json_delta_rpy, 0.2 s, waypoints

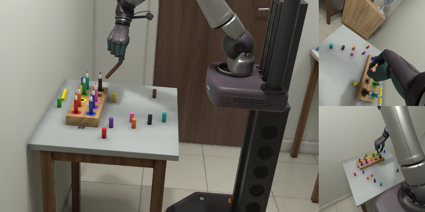R 495 -80 206, 3 1 -100, 10 99 1, 1, tips 15 34 124, 16 57 125, 6 43 68, -10 41 60, -21 40 54. Base. Camera 344 1515 790, -1 -90 -44, -100 -3 8

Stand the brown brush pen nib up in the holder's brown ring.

{"arm": {"position": {"x": 37.0, "y": 2.5, "z": 3.1}, "rotation": {"roll": 1.7, "pitch": 13.9, "yaw": -23.8}, "grip": 0.00, "thumb": {"thumb_x": 1.0, "thumb_y": 7.0, "thumb_z": -2.0}, "index": {"index_x": 1.0, "index_y": -5.5, "index_z": -2.0}, "middle": {"middle_x": -0.1, "middle_y": -0.1, "middle_z": -0.3}, "ring": {"ring_x": -0.5, "ring_y": 0.6, "ring_z": -0.6}, "little": {"little_x": 0.9, "little_y": -0.2, "little_z": -0.1}}, "base": {"forward": -0.1, "left": 0.0, "turn_left": 0.0}}
